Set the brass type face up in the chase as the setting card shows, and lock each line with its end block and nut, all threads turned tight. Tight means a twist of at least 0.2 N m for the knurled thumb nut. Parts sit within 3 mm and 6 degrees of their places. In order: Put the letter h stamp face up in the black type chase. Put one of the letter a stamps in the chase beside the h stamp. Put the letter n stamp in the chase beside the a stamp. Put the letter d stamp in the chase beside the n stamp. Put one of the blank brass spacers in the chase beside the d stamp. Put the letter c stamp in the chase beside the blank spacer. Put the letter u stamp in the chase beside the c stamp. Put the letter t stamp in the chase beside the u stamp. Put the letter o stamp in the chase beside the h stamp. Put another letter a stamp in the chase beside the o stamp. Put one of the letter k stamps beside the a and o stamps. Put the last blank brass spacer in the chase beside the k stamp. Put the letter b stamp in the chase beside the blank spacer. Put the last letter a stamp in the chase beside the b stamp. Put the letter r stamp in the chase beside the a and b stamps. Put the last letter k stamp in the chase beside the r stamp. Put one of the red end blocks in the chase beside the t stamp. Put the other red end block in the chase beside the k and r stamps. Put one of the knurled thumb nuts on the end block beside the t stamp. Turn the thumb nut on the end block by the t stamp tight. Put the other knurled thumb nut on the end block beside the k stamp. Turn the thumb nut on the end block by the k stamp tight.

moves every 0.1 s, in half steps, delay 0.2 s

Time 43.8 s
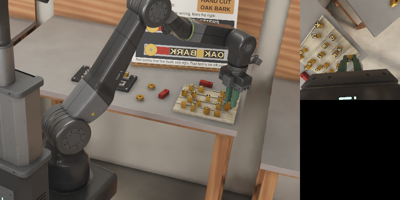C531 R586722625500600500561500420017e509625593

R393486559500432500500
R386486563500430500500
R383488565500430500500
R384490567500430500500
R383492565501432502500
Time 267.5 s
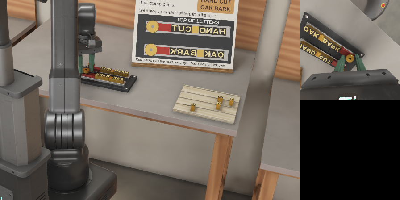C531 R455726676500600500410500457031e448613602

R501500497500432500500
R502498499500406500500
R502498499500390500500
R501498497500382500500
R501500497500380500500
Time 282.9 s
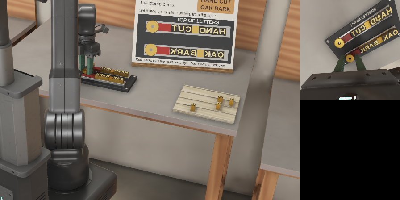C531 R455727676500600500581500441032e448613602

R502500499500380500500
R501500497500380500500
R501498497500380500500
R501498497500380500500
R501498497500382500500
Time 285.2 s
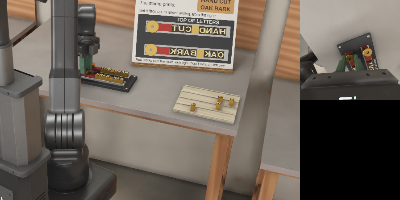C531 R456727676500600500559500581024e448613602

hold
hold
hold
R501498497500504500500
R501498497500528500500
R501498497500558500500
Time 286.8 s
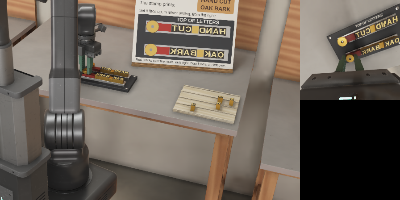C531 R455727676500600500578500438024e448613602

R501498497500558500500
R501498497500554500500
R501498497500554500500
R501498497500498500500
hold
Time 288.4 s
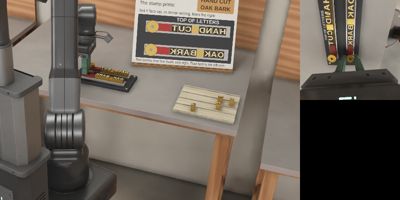C531 R456727676500600500476500403025e448613602

R501498497500542500500
hold
R501498497502504499500
hold
hold
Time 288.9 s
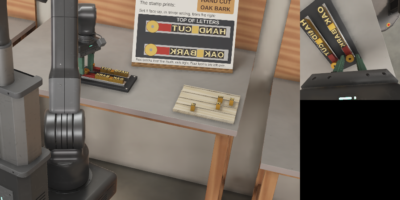C531 R455727676500600500437500423033e448613602

R500500500
hold
hold
R501498497
hold
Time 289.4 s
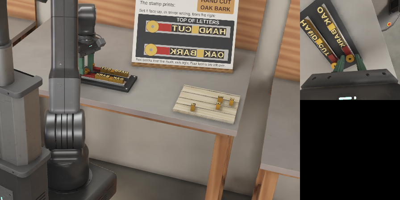C531 R455727676500600500436500423033e448613602

R501492497
R501484497
R501478497
R502474499500500500540
R501466502500500500540
R503452505500500500540
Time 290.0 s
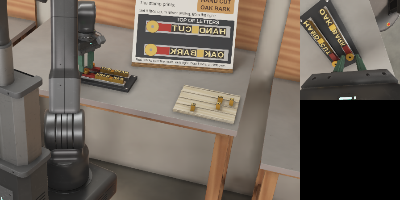C531 R455724676500600500436500423033e448612601

R504428510501500502540
R506406513500500500540
R507394515500500500540
R505400516500500500537
R506424513
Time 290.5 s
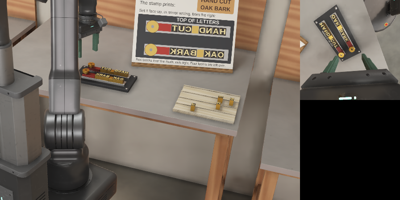C531 R456706679500600500436500423073e449610595

R503452508
R502476503
hold
R501500497
hold
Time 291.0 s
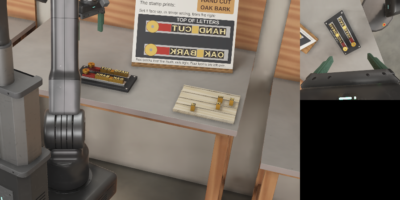C531 R457691682500600500436500423110e450609592

hold
hold
hold
hold
hold
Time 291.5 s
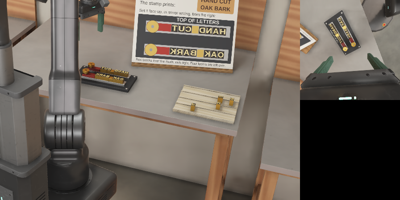C531 R457691682500600500436500423110e450609592

hold
hold
hold
hold
hold
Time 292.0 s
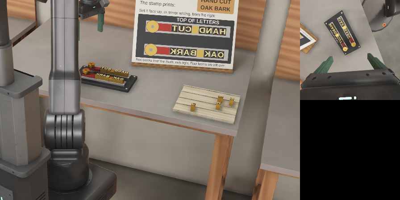C531 R457691682500600500436500423110e450609592

done
